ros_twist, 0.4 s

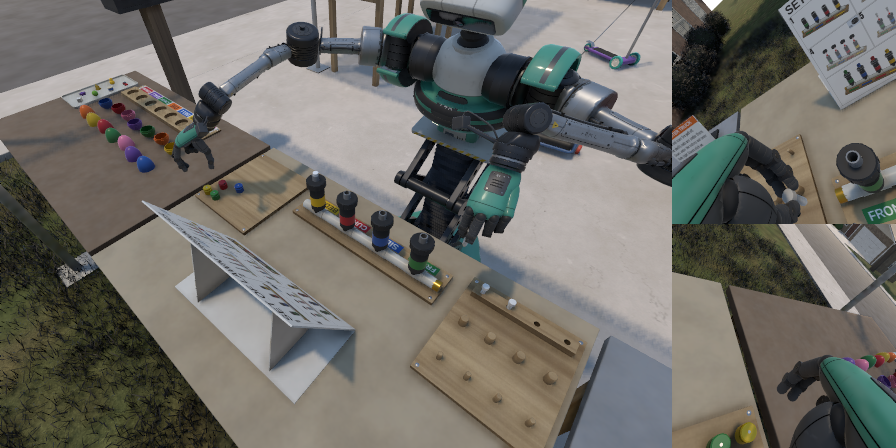R 691 -472 106, 0 -1 -100, 69 -72 1, 59, tips 15 10 125, 24 84 126, 7 84 125, -10 40 66, -22 39 59. L 499 261 192, 0 0 -100, -98 -19 0, 8, tips 15 -34 124, 24 -56 125, 7 -58 125, -10 -41 61, -21 -40 55. Base. Camera 991 375 699, -48 -48 -73, -67 74 -3

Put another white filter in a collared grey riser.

right_twist: {linear: {x: 0.000, y: 0.000, z: 0.000}, angular: {x: 0.00, y: 0.00, z: 0.00}}
right_gripper: {position: 0.059}
right_thumb: {thumb_x: 0.000, thumb_y: 0.000, thumb_z: 0.000}
right_index: {index_x: 0.000, index_y: 0.000, index_z: 0.000}
right_middle: {middle_x: 0.000, middle_y: 0.000, middle_z: 0.000}
right_ring: {ring_x: 0.000, ring_y: 0.000, ring_z: 0.000}
right_little: {little_x: 0.000, little_y: 0.000, little_z: 0.000}
left_twist: {linear: {x: 0.026, y: -0.224, z: 0.053}, angular: {x: -0.01, y: 0.00, z: -0.48}}
left_gripper: {position: 0.000}
left_thumb: {thumb_x: 0.002, thumb_y: -0.003, thumb_z: -0.002}
left_index: {index_x: 0.000, index_y: 0.000, index_z: 0.000}
left_middle: {middle_x: 0.000, middle_y: 0.000, middle_z: 0.000}
left_ring: {ring_x: -0.002, ring_y: 0.000, ring_z: -0.002}
left_little: {little_x: 0.000, little_y: 0.000, little_z: 0.000}
cmd_vel: {linear: {x: 0.000, y: 0.000}, angular: {z: 0.000}}
